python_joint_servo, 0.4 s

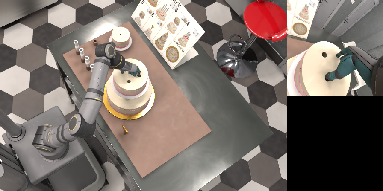R joints 45 41 96 85 99 -96 -94, 519 45 267, 3 -2 -100, 72 -69 3, 38, tips 13 4 105, 13 73 105, 6 38 52. Torso joints 538. Base. Camera 129 -463 1570, 27 28 -92, 83 -54 8
arm.servo_j([0.777, 0.720, 1.679, 1.482, 1.736, -1.680, -1.648])
arm.gripper.move(0.038)
arm.move_thumb(0.013, 0.004, 0.105)
arm.move_index(0.013, 0.073, 0.105)
arm.move_middle(0.006, 0.038, 0.052)
torso.move(0.538)
base.move(0.000, 0.000, 0.000)

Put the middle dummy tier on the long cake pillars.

arm.servo_j([0.789, 0.726, 1.678, 1.516, 1.733, -1.666, -1.625])
arm.gripper.move(0.023)
arm.move_thumb(0.014, 0.032, 0.101)
arm.move_index(0.014, 0.046, 0.101)
base.move(0.000, 0.000, -0.001)
